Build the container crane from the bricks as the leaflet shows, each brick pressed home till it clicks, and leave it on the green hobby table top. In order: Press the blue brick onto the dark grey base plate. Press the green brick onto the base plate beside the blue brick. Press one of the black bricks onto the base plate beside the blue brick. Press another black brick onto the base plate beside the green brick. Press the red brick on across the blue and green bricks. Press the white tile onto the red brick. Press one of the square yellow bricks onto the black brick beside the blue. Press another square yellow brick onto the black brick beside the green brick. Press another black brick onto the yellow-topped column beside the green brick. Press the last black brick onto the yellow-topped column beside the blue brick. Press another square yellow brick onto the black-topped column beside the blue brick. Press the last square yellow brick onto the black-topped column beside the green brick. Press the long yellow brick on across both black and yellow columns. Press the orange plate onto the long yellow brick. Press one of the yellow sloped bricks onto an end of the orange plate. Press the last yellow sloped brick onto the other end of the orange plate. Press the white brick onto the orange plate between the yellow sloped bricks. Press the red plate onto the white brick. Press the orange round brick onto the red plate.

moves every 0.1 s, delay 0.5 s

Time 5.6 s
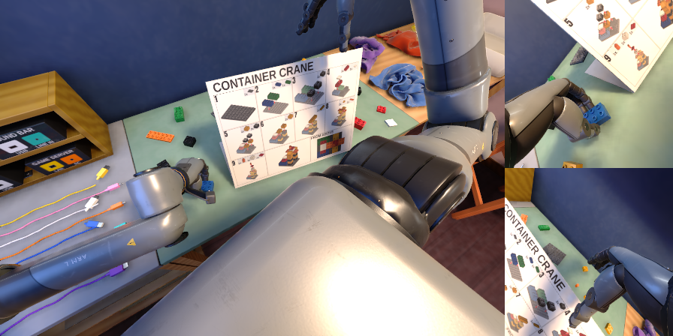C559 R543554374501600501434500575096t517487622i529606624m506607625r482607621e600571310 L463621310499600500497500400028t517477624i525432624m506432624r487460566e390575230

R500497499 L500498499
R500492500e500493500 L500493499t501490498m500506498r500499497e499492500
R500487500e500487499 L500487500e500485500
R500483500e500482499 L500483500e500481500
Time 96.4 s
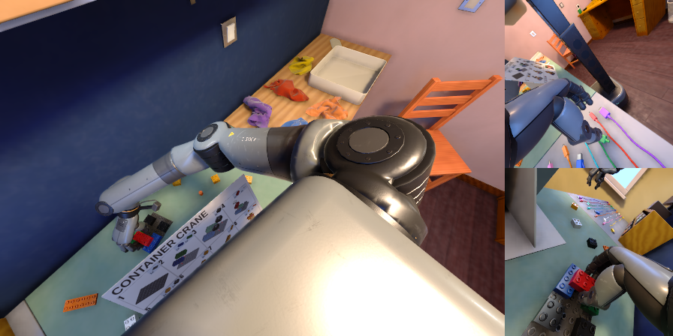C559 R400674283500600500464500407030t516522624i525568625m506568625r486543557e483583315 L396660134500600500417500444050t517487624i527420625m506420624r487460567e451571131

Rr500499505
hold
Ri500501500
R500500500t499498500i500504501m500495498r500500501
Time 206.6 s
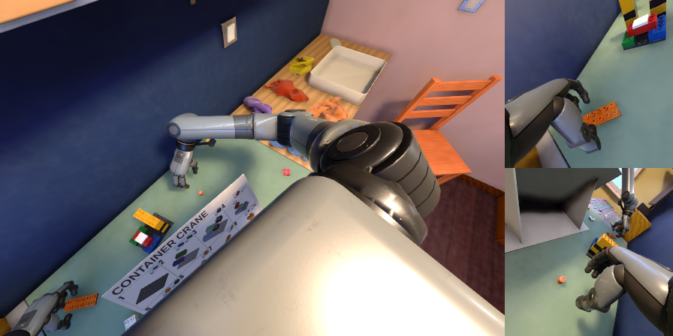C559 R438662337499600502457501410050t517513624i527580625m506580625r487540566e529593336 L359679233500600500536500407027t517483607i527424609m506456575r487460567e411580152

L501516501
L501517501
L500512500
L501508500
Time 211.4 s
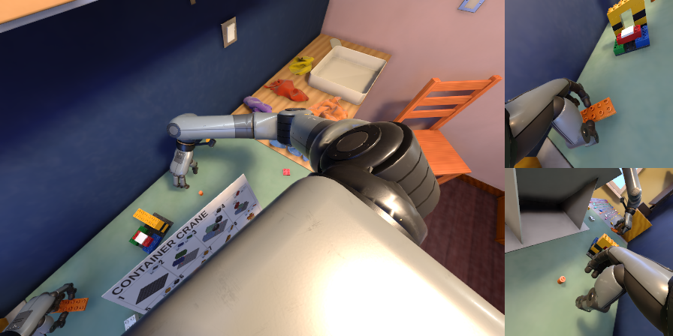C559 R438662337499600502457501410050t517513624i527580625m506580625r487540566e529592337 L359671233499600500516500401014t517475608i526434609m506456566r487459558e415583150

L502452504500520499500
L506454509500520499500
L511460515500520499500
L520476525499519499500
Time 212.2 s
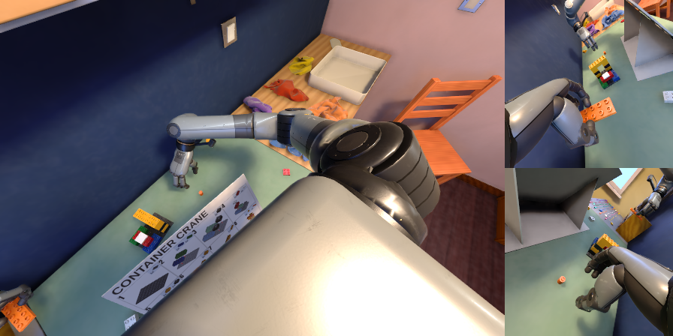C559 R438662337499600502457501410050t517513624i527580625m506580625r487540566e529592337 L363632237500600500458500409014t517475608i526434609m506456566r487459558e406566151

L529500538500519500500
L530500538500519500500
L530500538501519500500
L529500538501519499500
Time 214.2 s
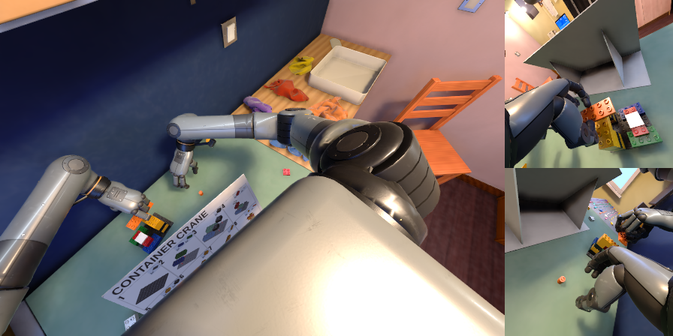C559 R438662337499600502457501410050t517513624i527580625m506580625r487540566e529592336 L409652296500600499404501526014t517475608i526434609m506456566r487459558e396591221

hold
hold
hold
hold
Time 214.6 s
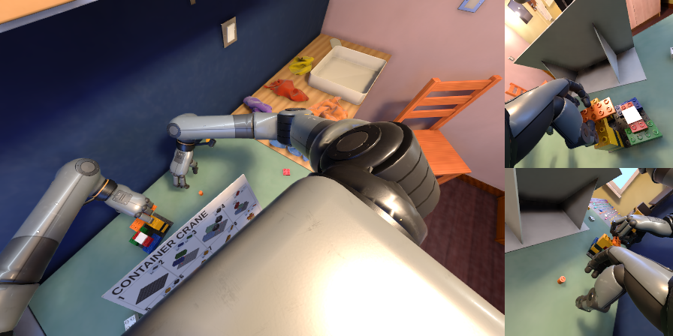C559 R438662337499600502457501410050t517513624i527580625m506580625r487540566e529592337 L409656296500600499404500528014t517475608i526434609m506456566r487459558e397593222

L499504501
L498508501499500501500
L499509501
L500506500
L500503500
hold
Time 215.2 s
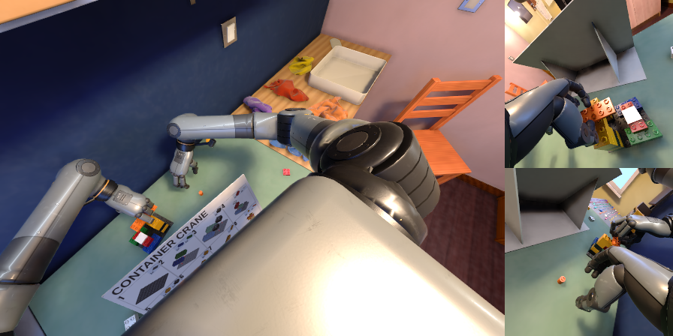C559 R438662337499600502457501410050t517513624i527580625m506580625r487540566e529592337 L409656296500600499404500528014t517475608i526434609m506456566r487459558e397593222

hold
hold
L500502499t500499500i500503499
L500503499t500501500i500501500
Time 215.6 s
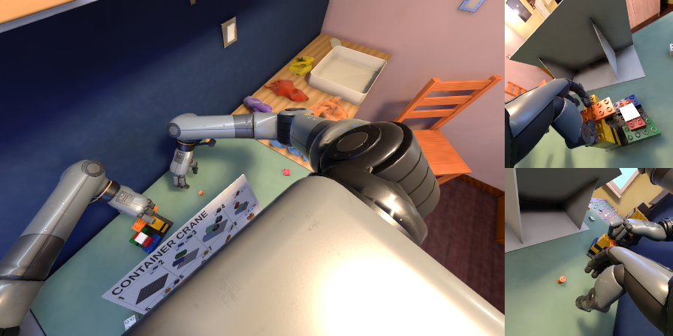C559 R438662337499600502457501410050t517513624i527580625m506580625r487540566e529592336 L408659296499600498404500528014t517475608i526434609m506456566r487459558e398593223

L500502500i500499500
L500500500t500502500i500498500
L499495500t500503500i500497500
L499489499t500503500i500497500
L500489499t500506500i501493500m500500504r500501503
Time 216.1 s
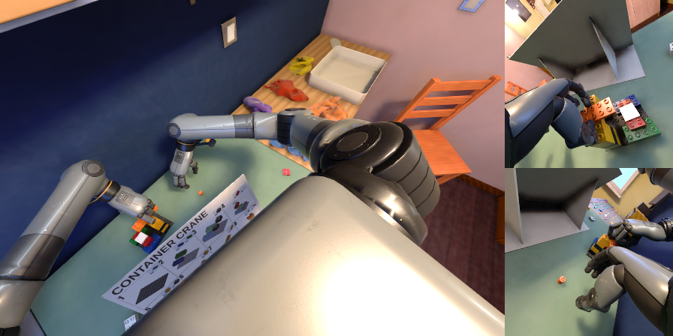C559 R438662337499600502457501410050t517513624i527580625m506580625r487540566e529592337 L408659297499600498404500528014t517476608i526434609m506456566r487459558e398593223

L500492500500498500500m500500506r500501505
L498496500500492500500m500500506r500501506
L495499499501486500500m500500505r500500505
L493500498501483500500e496500483
L493500497501483500500m500500502
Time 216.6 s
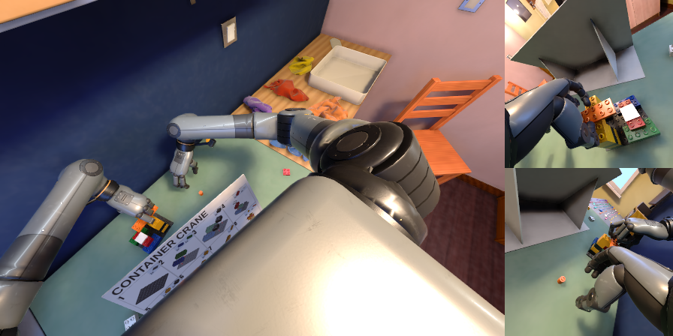C559 R438662337499600502457501410050t517513624i527580625m506580625r487540566e529592336 L408656296499600498404500528020t517479607i526430609m506456566r487459558e397592222

L494500498501483500500r500500501
L494501498500483500500
L494500499500483500500
L493500498501482500500
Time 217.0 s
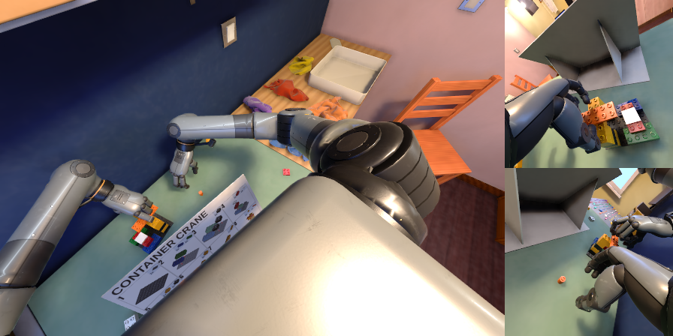C559 R438662337499600502457501410050t517513624i527580625m506580625r487540566e529592336 L407655296499600499401499514026t517483608i527425609m506456573r487460565e396593218

L493500498501482500500
L493500498501483500500
L494500498501483500500
L495500498501484500500
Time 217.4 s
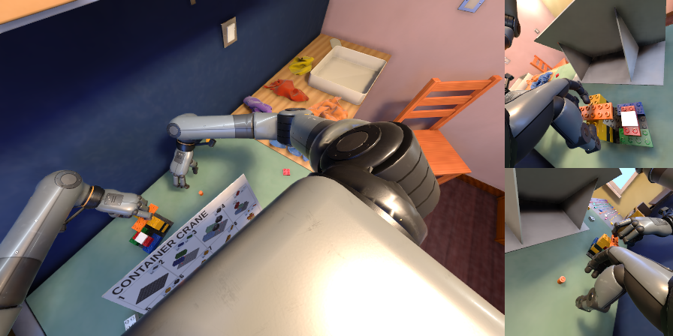C559 R438662337499600502457501410050t517513624i527580625m506580625r487540566e529592337 L404655295499600499401499488026t517483608i527425609m506456574r487460567e395594211

L496502499500490500500
L498504500
hold
hold
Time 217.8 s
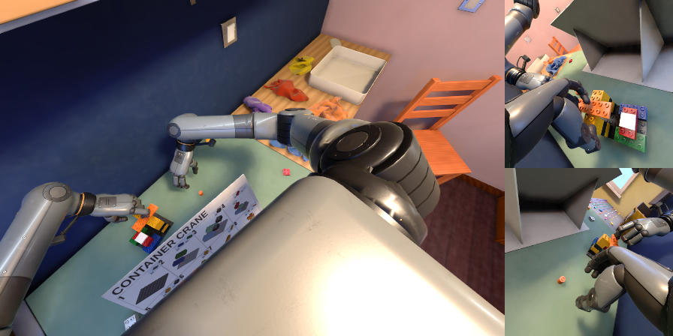C559 R438662337499600502457501410050t517513624i527580625m506580625r487540566e529592337 L401655295500600500407500463026t517483608i527425609m506456574r487460567e396595203

hold
hold
L501502499500500501500
L501505499
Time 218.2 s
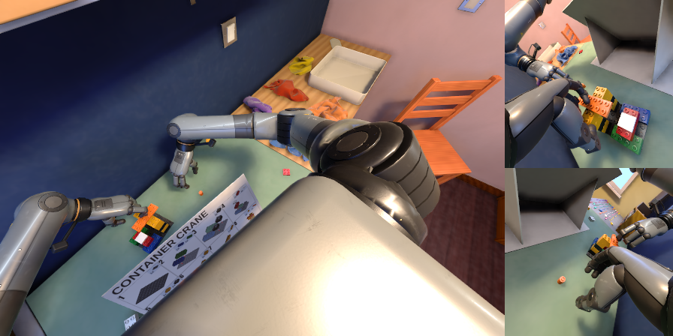C559 R438662337499600502457501410050t517513624i527580625m506580625r487540566e529592337 L399656295500600500412500452026t517483608i527425609m506456574r487460567e397595201

L501508499
L500509500500501500500
L500509500
L499510499
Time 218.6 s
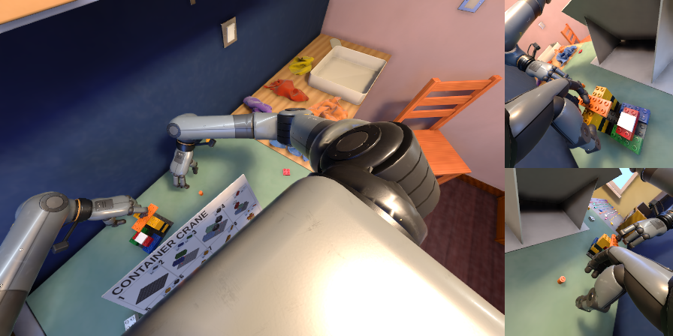C559 R438662337499600502457501410050t517513624i527580625m506580625r487540566e529592337 L400657294499600500412499452026t517483608i527425609m506456574r487460567e397595201

L499510499
R499501501500500499500 L499512499i500498502
R499501501 L499512499
hold
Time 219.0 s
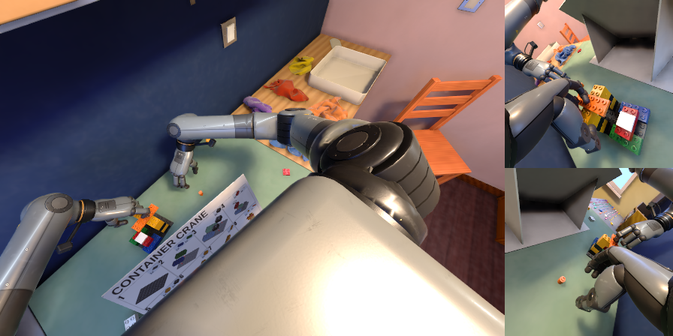C559 R438662337499600502457501410050t517513624i527580625m506580625r487540566e528592337 L400659295499600501412500453026t517483608i527425608m506456574r487460567e397596201

L498509498i500497504
L499506498
L499503499i500497504
L499501499i500497504
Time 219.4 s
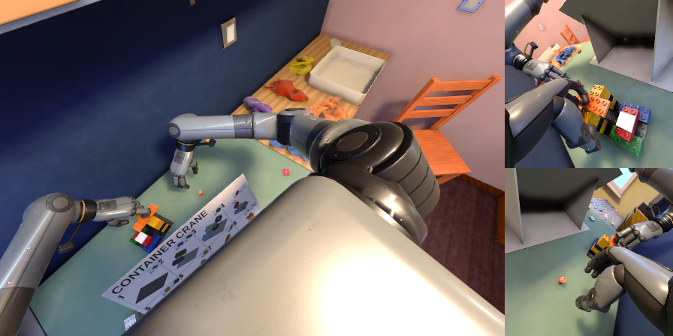C559 R438662337499600502457502410050t517513624i527580625m506580625r487540566e528592337 L400659295501600502412501453026t517483608i527426607m506456574r487460567e397597202

L499499499
L500497499
L500494500
L500491500i500500499
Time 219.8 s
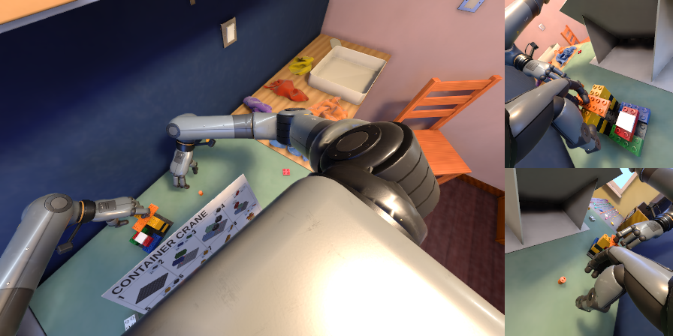C559 R438662337500600502457502410050t517513624i527580625m506580625r487540566e528592337 L400659295501600501412501453026t517483608i527425608m506456574r487460567e397596201

Li500502498
Li500502498
hold
hold
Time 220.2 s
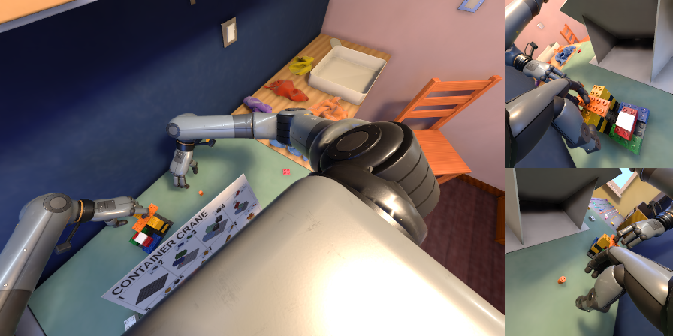C559 R438662337500600502457502410050t517513624i527580625m506580625r487540566e528592337 L400657294499600500412500453027t517483608i527422612m506456574r487460567e397596201

L500494500t500502501i500497500
L500488500t500506505i500494504
L500484500
L500484499
L500490500
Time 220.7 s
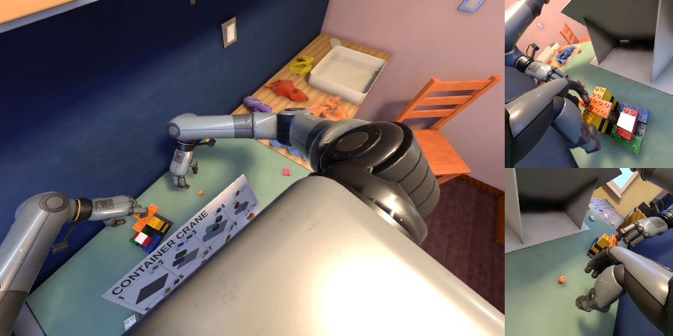C559 R438662337500600502457502410050t517513624i527580625m506580625r487540566e528592337 L400656294499600500412499453026t517483608i527424609m506456574r487460567e397595200

hold
hold
hold
Li500499502m500500501
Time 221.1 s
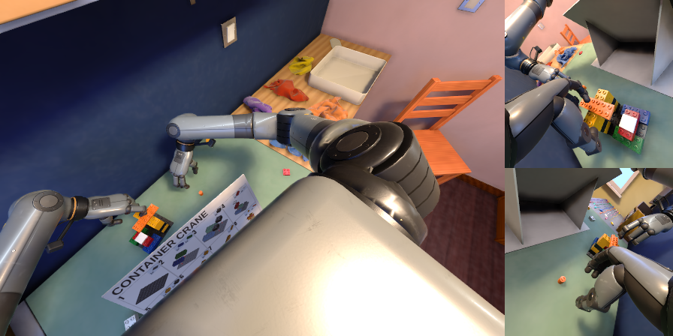C559 R438662337500600502457502410050t517513624i527580625m506580625r487540566e528592337 L400651294499600500412499453035t517489612i527419613m506456574r487460567e395594200

Lt500504505i500493507m500499512
Lt500513509i501485510m500490531
Lt500518509i502480507m500462545
Lt500518504i501485502m500441535
Lm500456517
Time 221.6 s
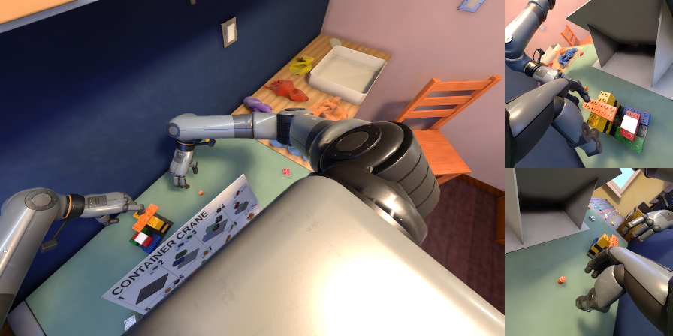C559 R438662337500600502457502410050t517513624i527580625m506580625r487540566e528592337 L400649294499600500412499453036t517489613i527418614m506456575r487460567e395593200

Lm500475501
Li500499500m500489499
hold
Lm500496500
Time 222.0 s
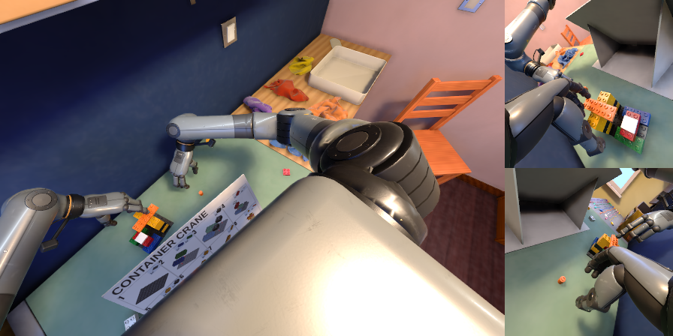C559 R438662337500600502457502410050t517513624i527580625m506580625r487540566e528592337 L400649294499600500412499453083t517508623i529396624m506421623r487460567e395593200

hold
hold
hold
L500489500500501500500t500495501i499510501m500506500
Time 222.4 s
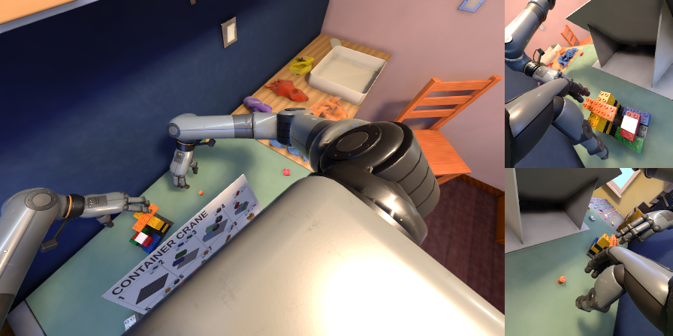C559 R438662337500600502457502410050t517513624i527580625m506580625r487540566e528592337 L400649294499600500412499453096t517512622i529394623m506394625r487460567e395593200

L500479498500503500500t500490502i499515501m500511500
L497474487500505500500t500487501i499514500m500512500
L495474473500506500500t500486500i499512500m500512500
L492477460500506500500t500489500i499506500m500512500e494481466
L490482450500506500500t500494500i499506500m500511500
L490486446499506499500t500494500m500505500
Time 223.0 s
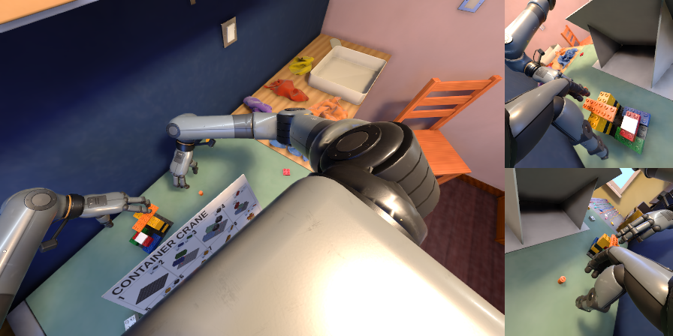C559 R438662337500600502457502410050t517513624i527580625m506580625r487540566e528592337 L400646294499600500411499454094t517509623i528401625m506397625r487460567e394592199

L490489446499506499500t500497500i500501500m500499500
L491491446499506500500t500493500i500503500m500501500r500500498
L493494445499506500500t500499500i500501500m500501500r500501500
L497499444500506499500t500496500i500503500m500504500r500500499
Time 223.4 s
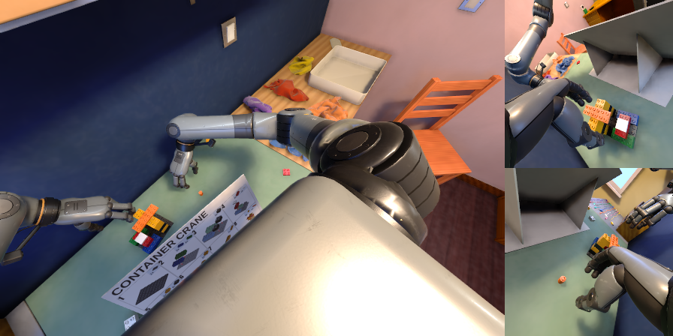C559 R438662337500600502457502410050t517513624i527580625m506580625r487540566e528592336 L397636281498600501408499461064t517494624i527414624m506413625r487460567e392584186

L500503444500506499500t500502500i500499500m500501500r500500501
L504508444499506500500
L507512445499506500500t500502500
L511516447499507500500
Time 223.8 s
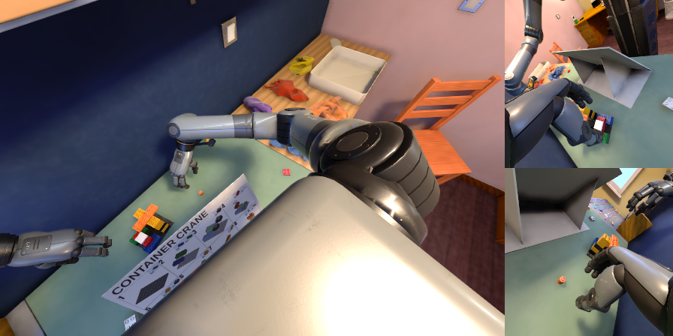C559 R438662337500600502457502410050t517513624i527580625m506580625r487540566e529592337 L393631258498600501405499470055t517488624i527418624m506416625r487460566e395573168

L514519450499507500500e521480477
L516523452499506500500e522487479
L518525453499506500500e523493481
L520527454499506500500e524495481
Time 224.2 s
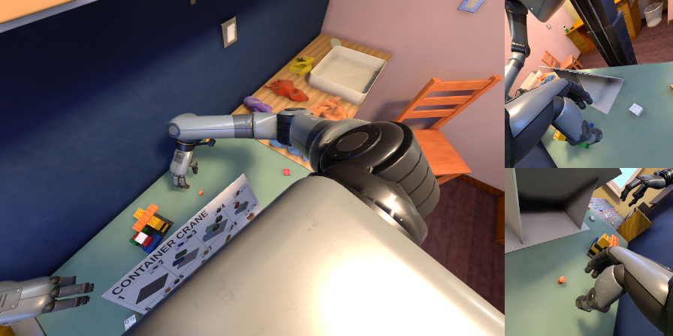C559 R438662337500600502457502410050t517513624i527580625m506580625r487540566e529592337 L394633234499600501402499478055t517489624i527418624m506417625r487460566e403560152

L520528456499506500500e521497485
L520529457500506500500e520498487
L519530459500506500500
L516532465499506500500
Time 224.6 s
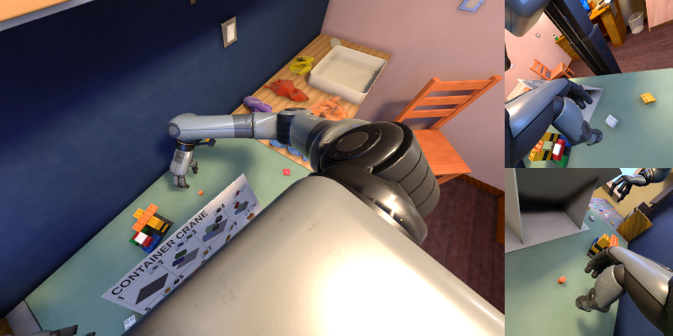C559 R438662337500600502457502410050t517513624i527580625m506580625r487540566e528592337 L400642213499600501401499488055t517489624i527418624m506417625r487460567e413554143

L512532474499506500500
L506530486500505500500
L502526496500504500500
L500520500
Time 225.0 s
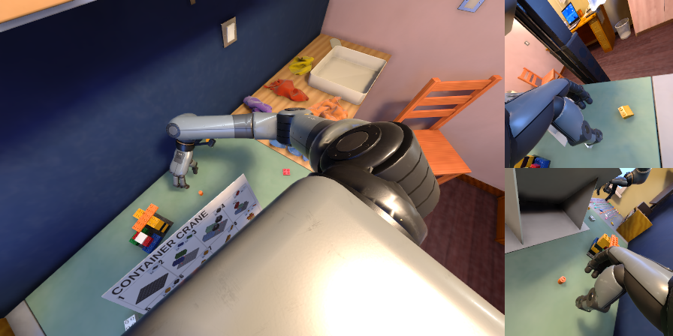C559 R438662337500600502457502410050t517513624i527580625m506580625r487540566e529592337 L408654194499600501400499497055t517489624i527418624m506417625r487460567e422553137

L500514501
L501508500
L501504500
hold
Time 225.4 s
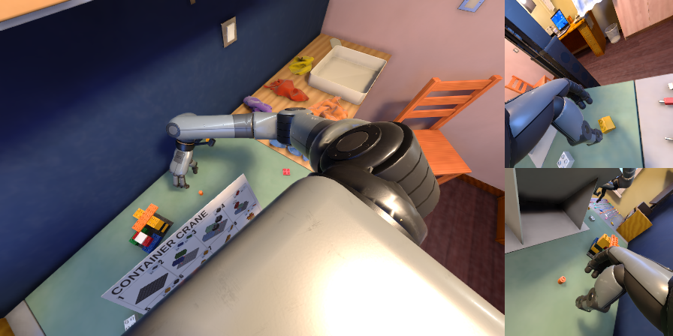C559 R438662337500600502457502410050t517513624i527580625m506580625r487540566e529592337 L412668184500600501400500505055t517489624i527418624m506417625r487460567e422558137

hold
L500500500
hold
hold
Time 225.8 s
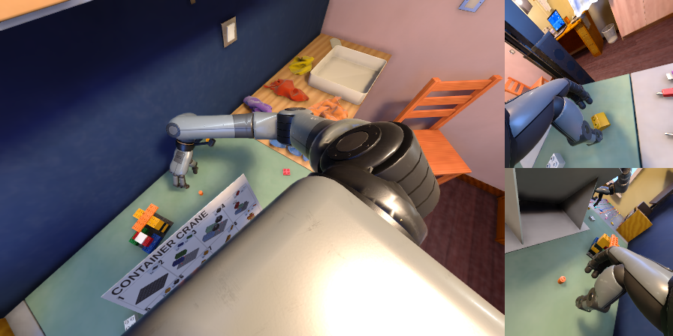C559 R438662337500600502457502410050t517513624i527580625m506580625r487540566e529592337 L412673184500600501400499506055t517489624i527418624m506417625r487460567e421562138

L499508500500501500500t500495500i500505500m500505500
L499517500
L499517500t500495500i500505500m500505500
L499513500t500496500i500505500m500505500
L500508500t500496500i500504500m500505500
L500504500t500496500i500504500m500505500
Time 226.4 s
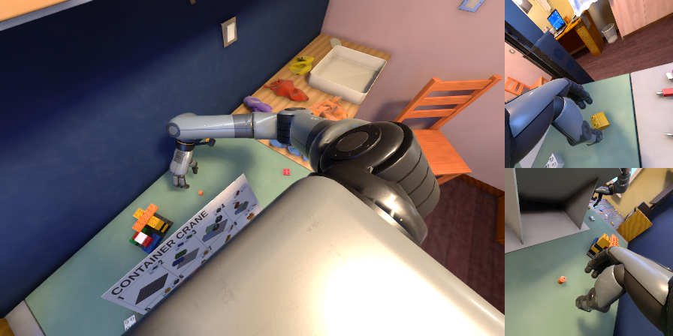C559 R438662337500600502457502410050t517513624i527580625m506580625r487540566e528592337 L412674185499600501400499506055t517489624i527418624m506417625r487460567e421564138

Lt500496500i500504500m500505500
Lt500496500i500504500m500505500
Lt500496500i500504500m500505500
Lt500496500i500504500m500505500
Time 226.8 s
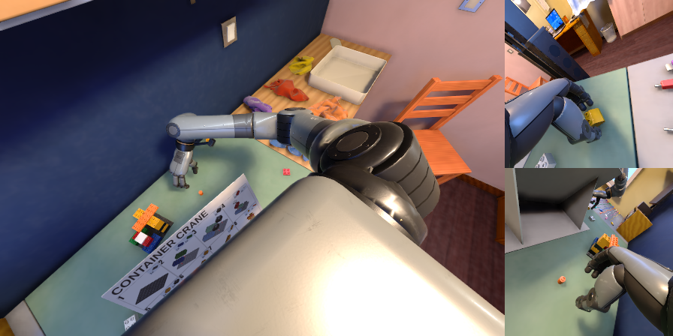C559 R438662337500600502457502410050t517513624i527580625m506580625r487540566e529592337 L412680185500600501400500507042t517483624i526425624m506424625r487460567e422569140

L500497500t500499500i500504500m500502500
L500493500i500499500
L500489500t500494499i500501500m500502499
L500488500t501490498i500502499m500504498r500500497
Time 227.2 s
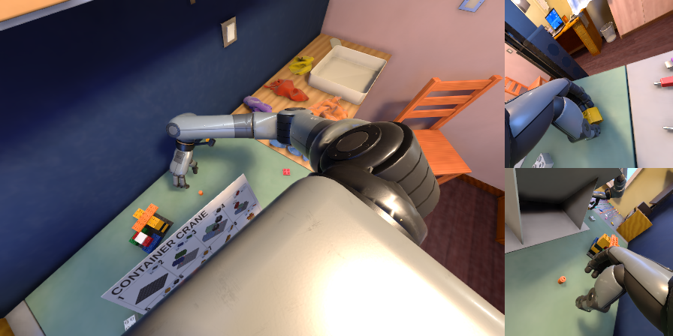C559 R438662337500600502457502410050t517513624i527580625m506580625r487540566e529592337 L412681185499600501400499507032t517478624i526429624m506431625r487460567e422569140

L500492500t501488498i500505499m500506498
Lr500500497
Lr500500497
Li500505499r500500497
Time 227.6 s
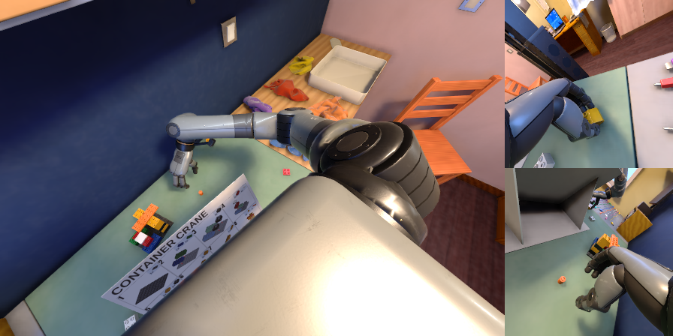C559 R438662337500600502457502410050t517513624i527580625m506580625r487540566e529592337 L412679185499600501400499507030t517478624i526431625m506432625r487460567e422567139

L500498500m500506498r500500497
L501490500500497500500
L500481501500494500500r500499497
L498474509500491500500
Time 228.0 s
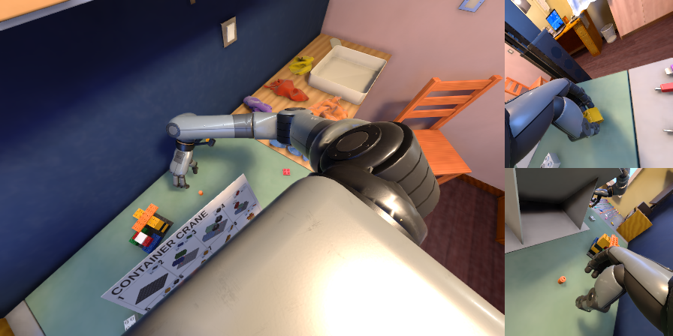C559 R438662337500600502457502410050t517513624i527580625m506580625r487540566e528592337 L412676185499600501400499507027t517476624i525431624m506433625r487460563e421565139

L496472519500488500500
L492476532499487500500r500499499
L490481543499488500500
L489485550500488500500e485511511
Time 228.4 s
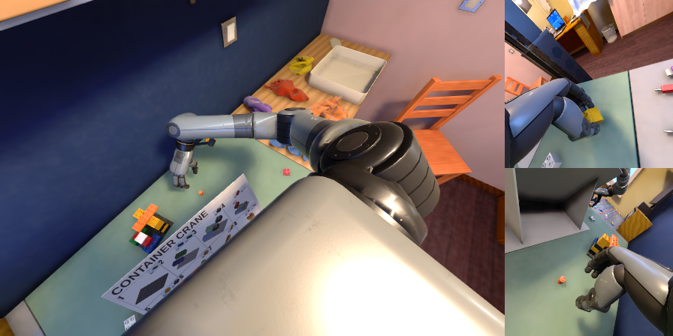C559 R438662337500600502457502410050t517513624i527580625m506580625r487540566e529592337 L412673185499600501400499504027t517476624i525432624m506433625r487460560e422561138

L490487551501488499500
L492488551501488500500
L494488551500487500500
L496487551500487500500
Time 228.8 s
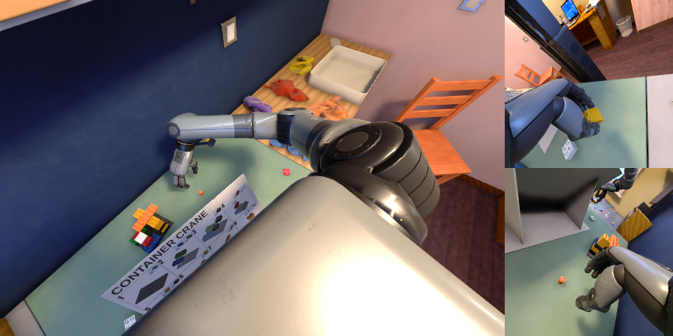C559 R438662337500600502457502410050t517513624i527580625m506580625r487540566e528592337 L409663195499600500401499487027t517476624i525432624m506433625r487458557e420559139

L497487551501488500500
L498488551501488500500
L499488551500487500500
L501487551500487500500
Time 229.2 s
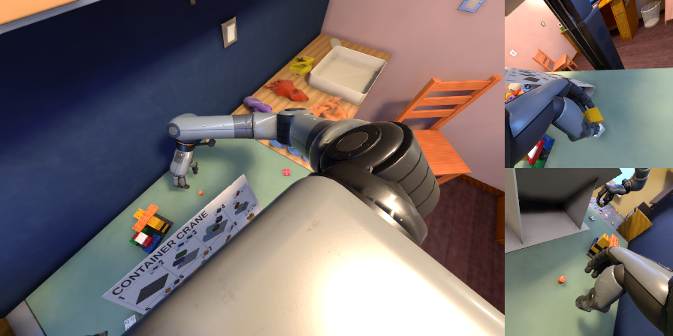C559 R438662337500600502457502410050t517513624i527580625m506580625r487540566e529592337 L406657217499600500405499469027t517476624i525432624m506433625r487458557e414567145

L503487551501488500500
L505487551501488500500
L507487550501487500500
L509486550500487500500
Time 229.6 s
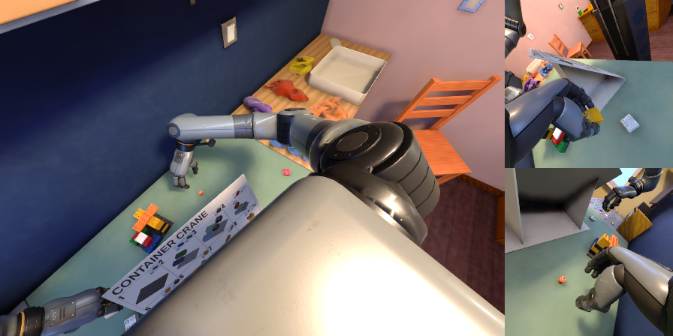C559 R438662337500600502457502410050t517513624i527580625m506580625r487540566e528592337 L405652239499600499412499452027t517476624i525432624m506433625r487458557e408576153

L511486549500488500500
L513487549501488500500
L515490547501487500500
L513501539501487500500
